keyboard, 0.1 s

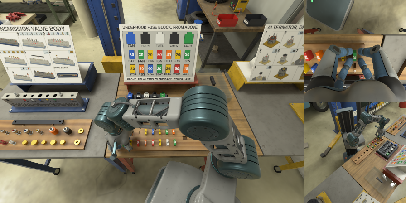R -142 633 207, 0 100 0, -72 0 70, 28, tips 0 -23 158, 23 0 157, 0 23 157, -23 0 157. Base. Head 29 54. Camera 676, 0 81 58, 100 0 0

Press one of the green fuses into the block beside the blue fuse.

> x9 thumb 0 2 0 index -2 0 0
